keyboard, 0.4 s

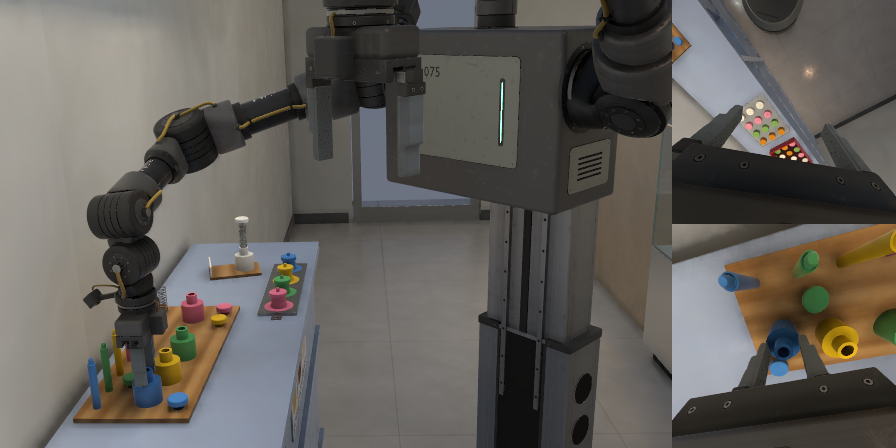R -353 591 1140, 0 100 0, 3 0 100, 40. L 22 132 693, 0 100 0, 66 0 -75, 110. Base. Camera 657, -1 28 96, 100 3 0

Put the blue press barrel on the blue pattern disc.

R> x20
